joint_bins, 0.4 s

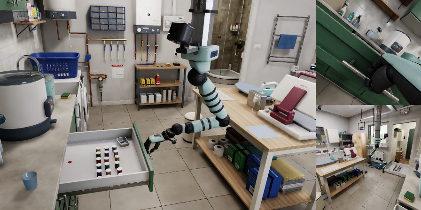R joints 44 -41 130 -1 -27 -1, 226 -187 35, 30 -28 -91, 68 -61 41, 0, tips 16 39 124, 21 54 125, 5 54 126, -12 57 122, -29 53 109. Torso joints 241. Base. Camera 1289 544 872, -79 -50 -37, -55 84 4

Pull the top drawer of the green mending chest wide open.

121 126 128 135 129 128 0 128 128 128 128 127 128 128 128 128 128 128 128 128 128 127 128 128 128 128
